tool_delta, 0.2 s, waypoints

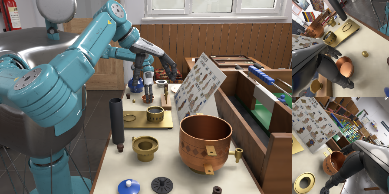R 21 227 664, 9 100 2, 97 -9 22, 96, tips 15 -12 123, 21 106 124, 4 106 125. L 4 499 1158, 0 100 -3, -15 3 99, 90, tips 15 6 124, 24 -99 126, 6 -100 125. Base. Camera 529, 0 40 92, 100 1 0

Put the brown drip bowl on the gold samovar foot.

R500500500t500500500i500500500m500500500 L500500507500500500501t500501500m500500500
